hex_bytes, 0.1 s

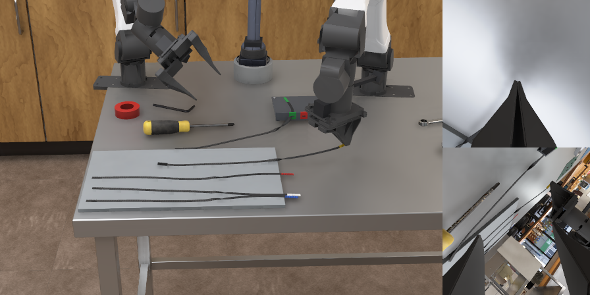R -43 673 1514, 70 47 -53, 69 -63 35, 75. L 254 725 1340, -3 100 3, 59 4 -81, 1. Camera 754, 0 48 88, 100 1 0

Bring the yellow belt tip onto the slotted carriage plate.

80080080080080080000086D7BA8149147CC70EFFF
